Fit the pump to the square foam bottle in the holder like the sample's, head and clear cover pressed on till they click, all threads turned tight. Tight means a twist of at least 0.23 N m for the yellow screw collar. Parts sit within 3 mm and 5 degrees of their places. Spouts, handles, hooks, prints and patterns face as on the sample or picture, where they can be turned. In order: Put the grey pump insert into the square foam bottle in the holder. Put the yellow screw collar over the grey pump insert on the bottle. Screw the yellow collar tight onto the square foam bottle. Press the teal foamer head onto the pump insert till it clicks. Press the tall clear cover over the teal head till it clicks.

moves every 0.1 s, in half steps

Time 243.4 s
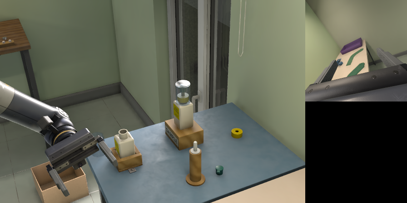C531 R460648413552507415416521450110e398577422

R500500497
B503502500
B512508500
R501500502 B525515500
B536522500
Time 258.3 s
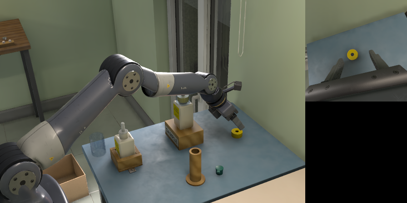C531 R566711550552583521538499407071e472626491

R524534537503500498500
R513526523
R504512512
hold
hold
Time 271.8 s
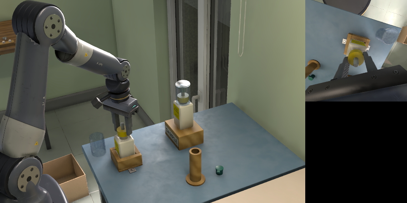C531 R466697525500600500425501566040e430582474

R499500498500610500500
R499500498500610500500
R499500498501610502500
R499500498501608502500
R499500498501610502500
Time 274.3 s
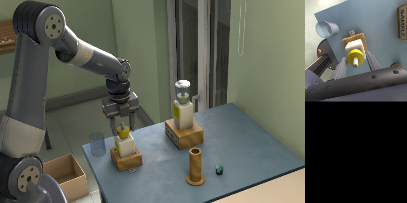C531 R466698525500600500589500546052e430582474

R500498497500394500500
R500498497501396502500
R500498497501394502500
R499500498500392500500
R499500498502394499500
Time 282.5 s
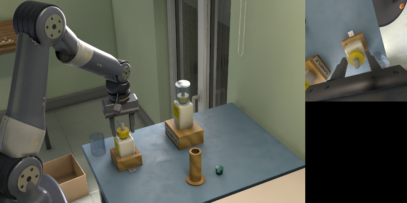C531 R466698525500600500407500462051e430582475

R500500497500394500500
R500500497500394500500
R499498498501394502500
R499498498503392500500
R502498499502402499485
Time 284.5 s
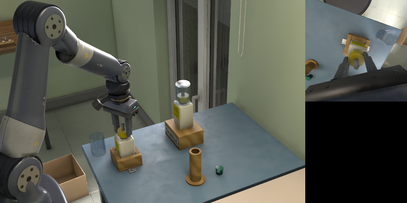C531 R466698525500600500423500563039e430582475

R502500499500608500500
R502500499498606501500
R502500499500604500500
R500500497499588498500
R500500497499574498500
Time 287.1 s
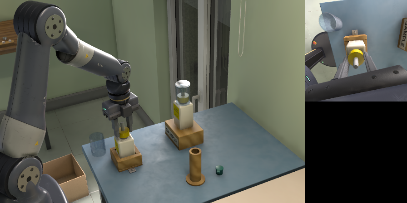C531 R466698525500600500584500554039e430582475

R500498500500532500500
R500498500500526500500
hold
hold
R500500497500510500517
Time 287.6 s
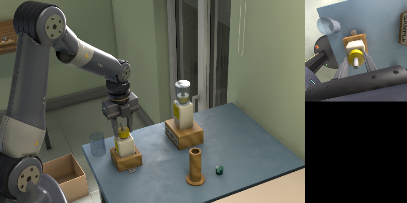C531 R466698525500600500588500547040e430582475

hold
hold
R500498497
hold
hold
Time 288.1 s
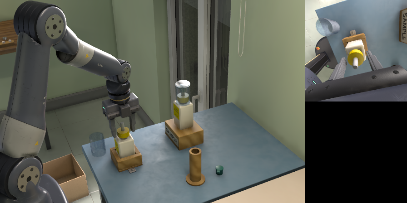C531 R466698525500600500590500543056e430582475

R508478484501498502500
R519458465501492502500
R539450442502472499500
R554454426502450499500
R564462426500440500500
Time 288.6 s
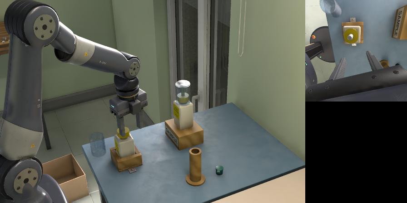C531 R475688511499600501576500565056e429578465

R570470434500438500500
R573476441499436498500
R577482449499434498500
R580486459500434500500
R580490466500436500500
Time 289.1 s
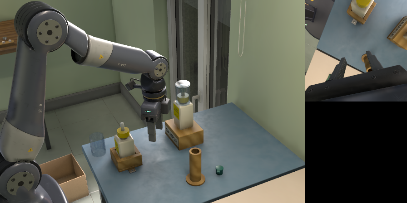C531 R496683498499600500527500596056e435578460

R582494475500436497500
R584500481500434497500
R584506491502434499500
R584510498500436500500
R582518505499436498500
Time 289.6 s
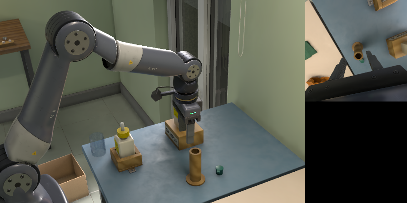C531 R519684495499600500467500594056e449586462

R583528512500436497500
R577538519502436499500
R572550525502436499500
R565566529502438499500
R556578527502440499500
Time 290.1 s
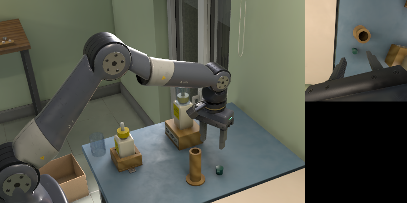C531 R539698501499600500420499560056e467602469

R541586521500452497500
R525584513500468497500
R510568507502484499500
R502548503
R500522500
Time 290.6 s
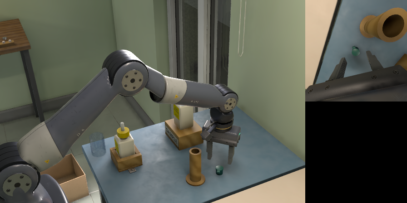C531 R544717504499600500409499542056e476616473

hold
R499498498
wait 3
R498498501
hold
hold
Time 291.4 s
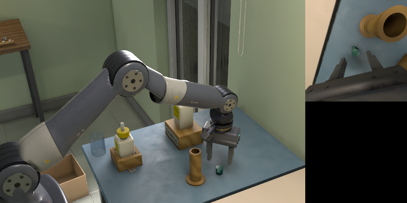C531 R544717504500600501409499542056e477617474

hold
R498520497499500498485
R498542494
R498546494
R498534497
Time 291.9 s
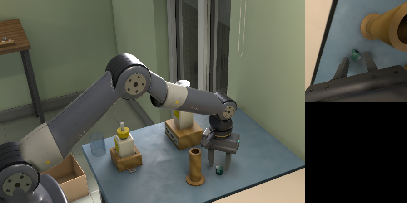C531 R544724503500600500409500542041e478620474

R499520498
hold
hold
hold
R499498498500500500471
hold
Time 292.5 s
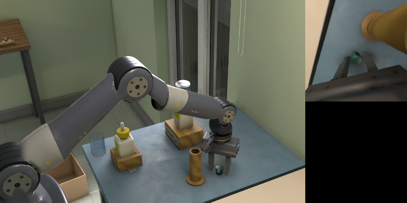C531 R544726503500600500409500542037e479621475

hold
hold
hold
hold
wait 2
R496472501
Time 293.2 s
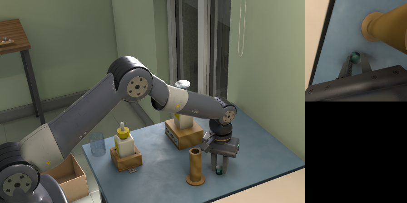C531 R544726503500600500409500542024e479621475

R490444507500502500500
R475426519500508500500
R456424531500516500500
R439428542500524500500
R428434545501528502500
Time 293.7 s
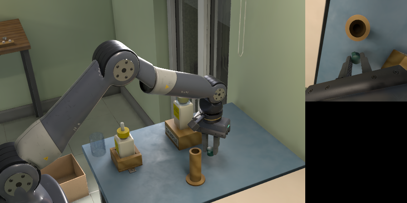C531 R535709510501600500415501552024e470609476

R422442542500530503500
R419448539498532501500
R412450537500534500500
R410454531501534502500
R407456526501534502500
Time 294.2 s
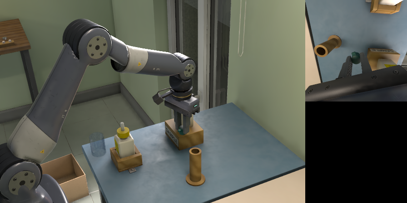C531 R513695521500600500434500575024e454595477

R406458522498534501500
R402458517498534501500
R402462510501532502500
R398466505501530502500
R400470501500526500500
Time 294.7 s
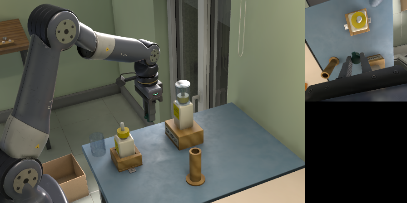C531 R486685526500600500460500592024e436583473

R405474495498520501500
R413482488500514503500
R436496489501508502500
R460504490500502500500
R481506495
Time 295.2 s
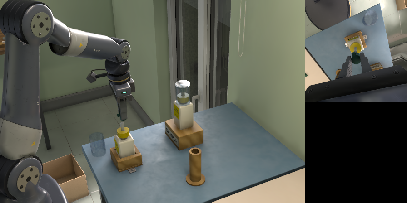C531 R467682525500600500471500596024e425578467

hold
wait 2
R500498497
hold
R502498496
hold
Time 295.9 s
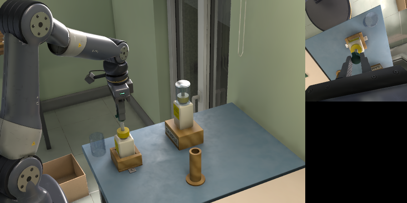C531 R466682524500600500471500596024e425578467

hold
hold
R499508498
R499518498
R499522498
R499520498
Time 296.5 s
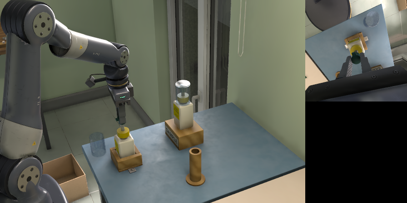C531 R466686525500600500471500596024e426578469

R500520497
R500522497
R500526497
R500528497
R500530497
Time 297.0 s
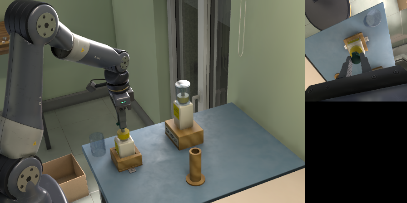C531 R466690525500600500471500596024e427579471

R499528498
R499524498
hold
R499510496
R499498496498500501532
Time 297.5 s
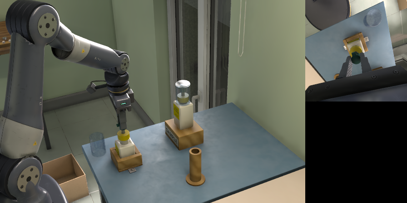C531 R466691525500600500471500596024e427580471

R499494496
R500492497
hold
R500496500
hold
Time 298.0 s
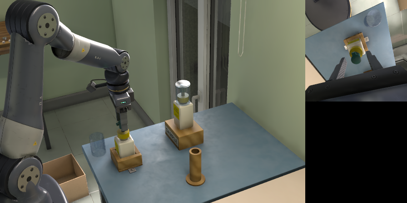C531 R466690525500600499471501596056e427580471

R500498497
hold
hold
hold
hold
hold
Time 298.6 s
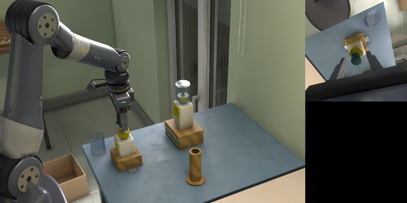C531 R466690525500600499471501596056e427579471

R497474500503516500525
R492450503506534501500
R482446509508550501500
R471460515510562503500
R460486520511572504500
